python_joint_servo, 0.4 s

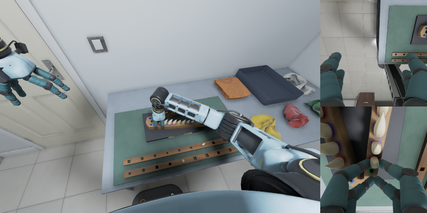R joints 45 21 -62 84 -129 89 51, 475 -73 102, 0 6 -100, -100 0 0, 8, tips 19 -10 131, 19 14 130, -19 7 130, -19 -4 130. L joints 107 60 -86 97 -79 108 -51, 468 302 430, 0 0 -100, 0 -100 0, 112, tips 19 66 131, 19 -66 131, -19 -66 131, -19 66 131. Torso joints 779. Base. Head -12 52. Camera 127 -14 712, 60 -13 -79, -21 -98 0
right.servo_j([0.788, 0.373, -1.081, 1.470, -2.258, 1.559, 0.899])
right.gripper.move(0.008)
right.move_thumb(0.019, -0.010, 0.131)
right.move_index(0.019, 0.014, 0.130)
right.move_middle(-0.019, 0.007, 0.130)
right.move_ring(-0.019, -0.004, 0.130)
left.servo_j([1.863, 1.050, -1.496, 1.694, -1.381, 1.876, -0.893])
left.gripper.move(0.112)
left.move_thumb(0.019, 0.066, 0.131)
left.move_index(0.019, -0.066, 0.131)
left.move_middle(-0.019, -0.066, 0.131)
left.move_ring(-0.019, 0.066, 0.131)
torso.move(0.779)
base.move(0.000, 0.000, 0.000)
head.move(-0.210, 0.907)

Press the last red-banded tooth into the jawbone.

right.servo_j([0.773, 0.358, -1.096, 1.416, -2.270, 1.512, 0.877])
right.gripper.move(0.000)
right.move_thumb(0.019, 0.012, 0.118)
right.move_index(0.019, -0.018, 0.111)
right.move_middle(-0.019, -0.023, 0.109)
right.move_ring(-0.019, 0.025, 0.108)
left.servo_j([1.862, 1.042, -1.498, 1.683, -1.382, 1.876, -0.895])
